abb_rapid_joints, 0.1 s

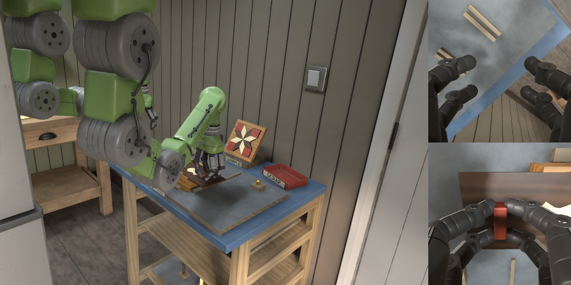R joints -17 -8 44 81 110 161 39, 457 -75 886, -1 1 -100, 4 100 1, 7, tips 19 -10 145, 18 13 146, -18 12 146, -18 -11 145. L joints 19 -15 79 50 118 151 46, 474 331 942, -1 -1 -100, -61 80 0, 50, tips 19 33 147, 18 -33 147, -18 -33 147, -18 33 147. Torso joints 725. Base. Camera -212 -707 1347, 69 63 -35, 69 -72 5
T_ROB_R: MoveAbsJ [-17.4,-7.6,44.1,80.6,109.9,160.6,38.8], vmax, fine, tool0;
T_ROB_R: g_MoveTo 6.6;
T_ROB_R: Set_thumb [18.6,-10.1,145.3];
T_ROB_R: Set_index [18.4,12.5,145.7];
T_ROB_R: Set_middle [-18.4,11.6,145.5];
T_ROB_R: Set_ring [-18.4,-11.1,145.2];
T_ROB_L: MoveAbsJ [19.0,-15.4,78.7,50.2,117.7,151.0,45.9], vmax, fine, tool0;
T_ROB_L: g_MoveTo 49.6;
T_ROB_L: Set_thumb [18.5,33.0,146.7];
T_ROB_L: Set_index [18.4,-32.6,146.9];
T_ROB_L: Set_middle [-18.4,-33.1,146.6];
T_ROB_L: Set_ring [-18.4,32.7,146.7];
Set_torso [725.3];
Set_base [0.0,0.0,0.0];

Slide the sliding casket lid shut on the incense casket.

T_ROB_R: MoveAbsJ [-21.3,-3.8,41.0,79.9,110.3,160.5,42.9], vmax, fine, tool0;
T_ROB_R: g_MoveTo 0.0;
T_ROB_R: Set_thumb [18.5,21.0,124.7];
T_ROB_R: Set_index [18.4,-33.3,109.8];
T_ROB_R: Set_middle [-18.4,-32.5,111.6];
T_ROB_R: Set_ring [-18.4,32.5,111.5];
T_ROB_L: g_MoveTo 49.8;
T_ROB_L: Set_thumb [18.5,33.1,146.7];
T_ROB_L: Set_index [18.4,-32.7,146.8];
T_ROB_L: Set_middle [-18.4,-33.2,146.5];
T_ROB_L: Set_ring [-18.4,33.3,146.5];
Set_base [-0.1,-0.1,0.0];
